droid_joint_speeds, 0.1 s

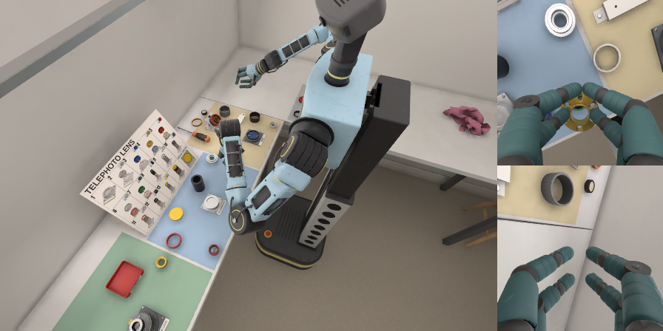R joints 66 88 -94 123 -155 33 -125, 500 -340 160, 74 8 -67, 64 24 73, 13, tips 19 -15 131, 19 14 131, -19 14 131, -19 -14 131. L joints 21 32 -45 127 39 -103 123, 362 92 117, 11 -14 -98, -46 -89 7, 0, tips 19 10 128, 19 -6 127, -19 -19 131, -19 19 131. Torso joints 785. Base. Camera 70 616 937, 21 -52 -83, -93 -37 0

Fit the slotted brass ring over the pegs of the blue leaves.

[0.02, 0.02, 0.01, 0.02, 0.05, 0.01, -0.04, 0.89, 0.000, 0.000, 0.000, 0.000, 0.000, 0.000, 0.000, 0.000, 0.000, 0.000, 0.000, 0.000, 0.28, -0.48, -0.50, -0.38, -0.15, 0.28, -0.44, 1.00, 0.000, 0.000, 0.000, 0.000, 0.000, 0.000, 0.000, 0.000, 0.000, 0.000, 0.000, 0.000, -0.010, 0.000, 0.000, 0.00]
